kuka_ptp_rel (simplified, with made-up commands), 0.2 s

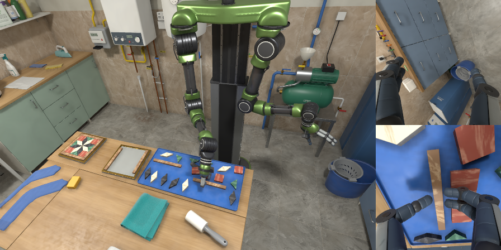R joints -30 9 86 -23 -61 -143, 533 1 873, 0 1 -100, -100 3 0, 20, tips 0 -19 129, 12 18 131, -12 18 131. L joints 74 -18 124 -12 -100 -15, 156 585 951, 17 68 -71, -48 -58 -66, 126, tips 0 75 145, 12 -74 147, -12 -74 147. Torso joints 728. Base. Camera 1182 211 1874, -70 -30 -65, -32 94 -9

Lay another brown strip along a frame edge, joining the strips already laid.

R: PTP_REL {A1 -1.38, A2 1.17, A3 -1.89, A4 -0.95, A5 0.11, A6 1.75}
R: GRIP(19.5)
